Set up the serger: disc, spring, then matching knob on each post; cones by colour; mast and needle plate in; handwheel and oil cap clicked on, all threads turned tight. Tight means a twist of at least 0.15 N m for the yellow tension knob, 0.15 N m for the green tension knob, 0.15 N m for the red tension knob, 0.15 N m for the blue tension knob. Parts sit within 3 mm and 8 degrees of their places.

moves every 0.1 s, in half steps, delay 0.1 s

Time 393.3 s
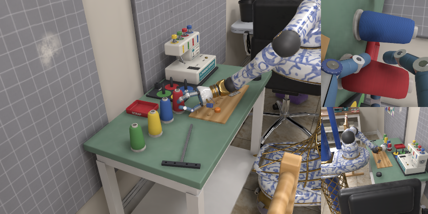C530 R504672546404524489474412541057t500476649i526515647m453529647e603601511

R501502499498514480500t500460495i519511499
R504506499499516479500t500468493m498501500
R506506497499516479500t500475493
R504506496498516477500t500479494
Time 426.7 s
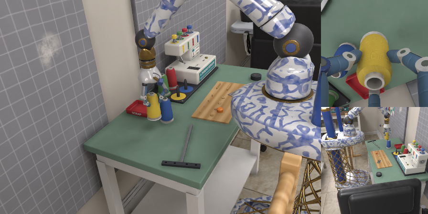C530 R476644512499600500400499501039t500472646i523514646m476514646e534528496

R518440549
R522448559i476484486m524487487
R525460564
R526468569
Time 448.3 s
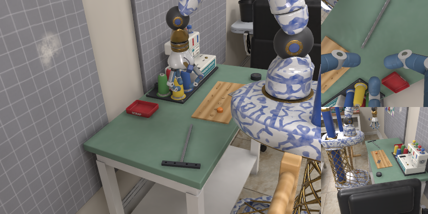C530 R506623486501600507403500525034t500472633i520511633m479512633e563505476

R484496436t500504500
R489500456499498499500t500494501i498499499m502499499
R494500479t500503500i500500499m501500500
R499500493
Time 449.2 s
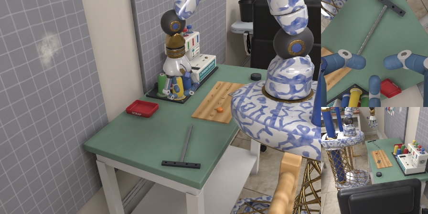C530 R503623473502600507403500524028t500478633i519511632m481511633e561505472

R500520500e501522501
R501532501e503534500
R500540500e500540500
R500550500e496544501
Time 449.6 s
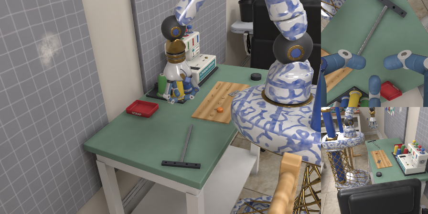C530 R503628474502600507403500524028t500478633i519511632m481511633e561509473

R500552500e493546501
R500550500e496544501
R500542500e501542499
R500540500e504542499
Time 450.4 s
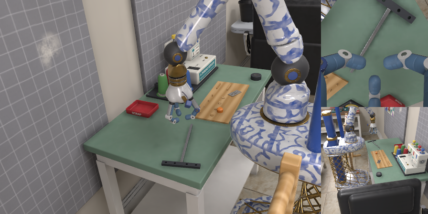C530 R503648473502600507403500524028t500478633i519511632m481511633e560528473

R500544500e500544500
R500544500e500544500
R500542500e503542500
R501544501e500544500
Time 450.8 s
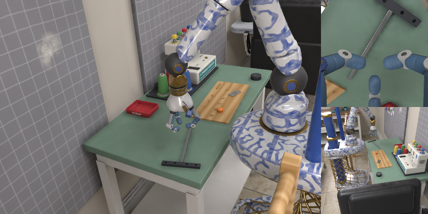C530 R503657473502600507403500524028t500478633i519511632m481511633e560537473

R500544500e500544500
R500542500e503544500
R500544500e500544500
R500542500e500542500
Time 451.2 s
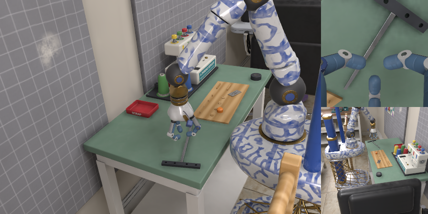C530 R503667473502600507403500524028t500478633i519511632m481511633e560549473

R500538500e503540500
R500528500e510538499
R500516500e510526499
R500506500e503510500
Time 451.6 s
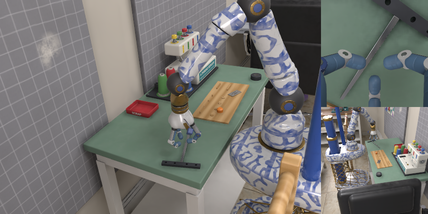C530 R503673473502600507403500524028t500478633i519511632m481511633e561555473

hold
hold
hold
hold
R499510499
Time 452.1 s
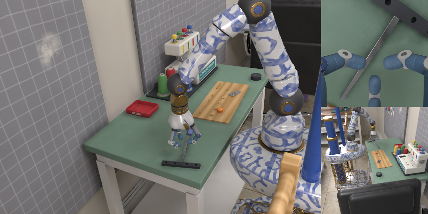C530 R503674473502600507403500524028t500478633i519511632m481511633e561556473

R497520497
R497530497
R499534499
R500534500
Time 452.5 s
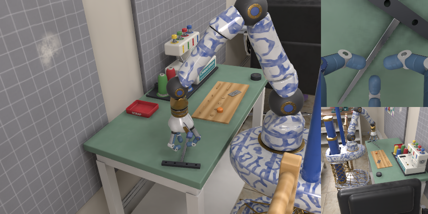C530 R502677473502600507403500524028t500478633i519511632m481511633e558557473

R500532500
R500526500
R500518500
hold
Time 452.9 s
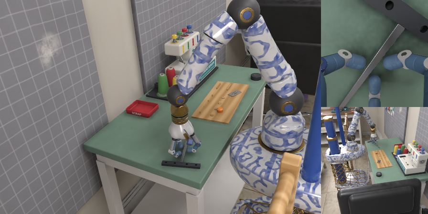C530 R502684473502600507403500524028t500478633i519511632m481511633e553560473

R500502500
Ri500500501
hold
Rt500502500i498499501m502498500
Rt500505500i496498500m504497500
Rm504497500
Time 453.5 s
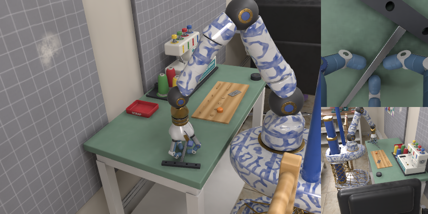C530 R502685473502600507403500524025t500479633i518511632m482510633e553560473

Rt500504500i496497500m505498500
Rt500504500i496498500m505498500
Rt500504500i496498501m505497500
Rt500499500i496498501m500499500
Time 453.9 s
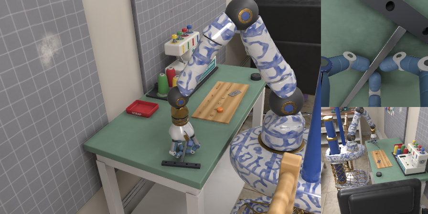C530 R502685473502600507403500524014t500485633i513508633m488508633e553560473

R500502500i496497500
Rt500498499i495497499
Ri496497499
Ri496497500
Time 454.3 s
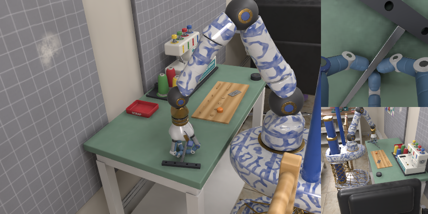C530 R502685473502600507403500524013t500482633i509506632m487507633e553560473

Ri496497500
Rt500503499i499498499m503499498
Rt500505498i498497497m506497496
Rt500506497i498497496m506497496
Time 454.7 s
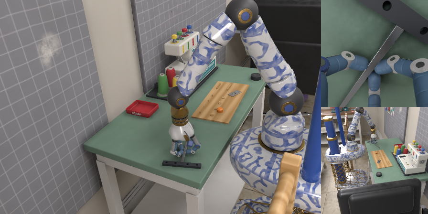C530 R502685473502600507403500524009t500483632i507505632m490506631e553560473

Ri497496497
Rt500505498m502498499
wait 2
Rt500507496i493493494m505495497
Rt500511494i489490490m509493493
R500496500t500511493i489490489
R500492500t500512493m511493491
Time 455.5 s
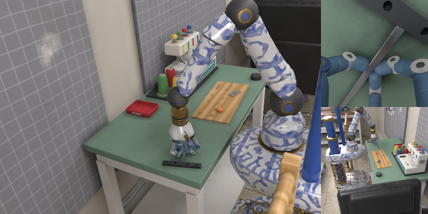C530 R502685473502600507403500524006t500483632i505505631m493505631e553560473

R500488500i490490490
R500484500
R500484500
R500482500
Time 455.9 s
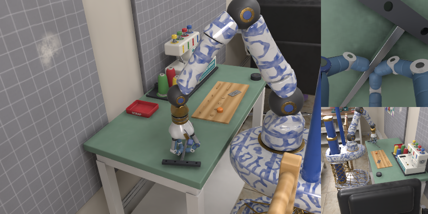C530 R502683473502600507403500524006t500484632i505506632m493506631e555559473

R500486500
R500490500
hold
hold
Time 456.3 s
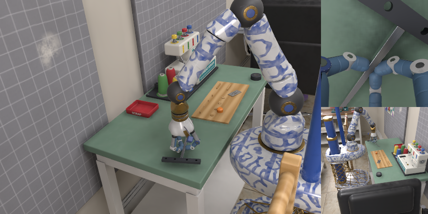C530 R502680473502600507403500524006t500484632i505506632m493506631e556558473

hold
R500482503i490489490
R498464507497502500500
R495446524490508498500
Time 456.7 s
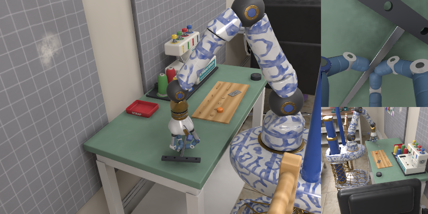C530 R502678473502600507403500524006t500484632i505506632m493506631e557558473

R490436542483514497500
R487428559479518495500
R486426567475522496500i491488490
R485426575470524498500
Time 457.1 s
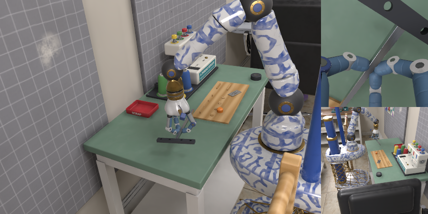C530 R500664482504600494406506534006t500484632i505505632m493506631e563556476

R485428577467526500500
R486430579466528505500
R486432579464530509500
R487434580463530513500
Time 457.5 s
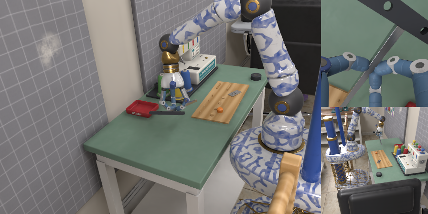C530 R497649497499595470414514549006t500484632i505505632m493506631e565556484

R487436580464532517500
R489438582464534523500
R489440582467536526500
R489442582471538530500
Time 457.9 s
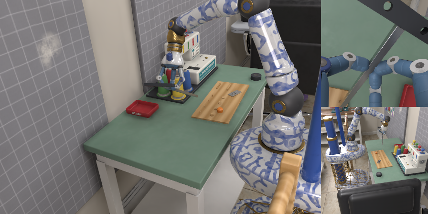C530 R494635513476583449425518563006t500484632i505505632m493506631e566558493

R489444579475538535500
R490446578479538536500
R490448578482540536500t500512492i492487490
R489448576486540538500
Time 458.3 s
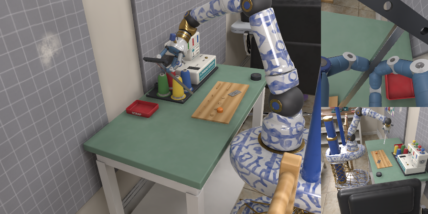C530 R491622530444564447440513579006t500484632i505505632m493506631e570559499

R488450577492542538500
R487452580496544537500
R487452580499544537500
R486456582502546534500
